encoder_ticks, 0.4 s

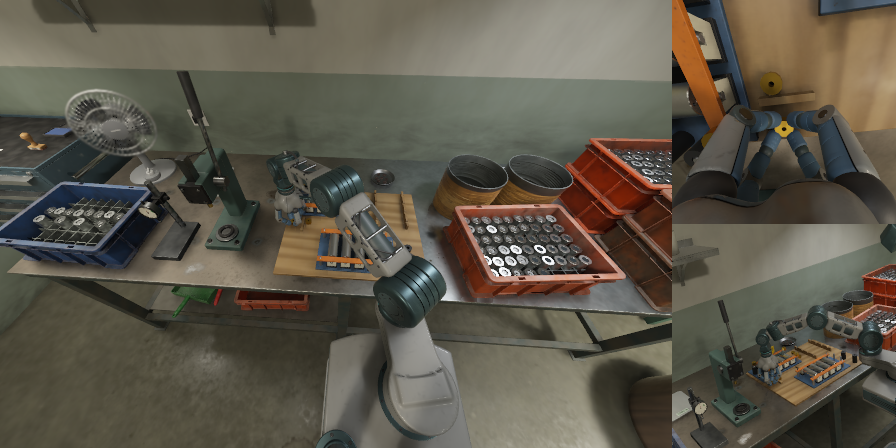R joints -11 -33 57 57 0 66 -84, 595 389 853, 0 0 -100, -62 78 0, 18, tips 0 -18 157, 18 0 157, 0 19 158, -19 0 157. Torso joints 576. Base. Head 4 50. Camera 17 170 1543, 64 5 -77, 8 -100 0
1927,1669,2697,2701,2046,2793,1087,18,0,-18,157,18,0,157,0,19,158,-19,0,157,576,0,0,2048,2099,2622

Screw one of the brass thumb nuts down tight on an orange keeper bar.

2058,1530,2552,2868,2047,2770,868,3,0,-2,149,-4,0,145,0,-4,144,3,0,145,576,0,0,2048,2099,2621
